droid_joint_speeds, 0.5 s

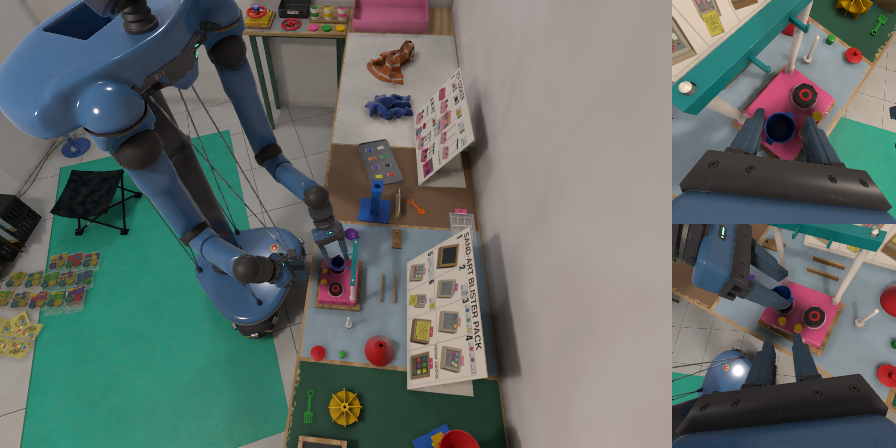R joints 20 -2 121 40 -101 123, 477 -205 152, 40 51 -76, 78 -62 0, 26. L joints -33 15 94 7 -73 167, 556 -111 112, 44 -42 -79, -71 -70 -1, 54. Torso joints 694. Base. Camera 779 -629 1191, -21 50 -84, 94 35 -3

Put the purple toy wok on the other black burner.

[-0.31, -0.08, 0.03, -0.07, 0.08, 0.02, 0.33, 0.13, -0.35, 0.60, -0.02, -0.21, 0.01, 0.43, 0.000, 0.000, 0.000, 0.000]
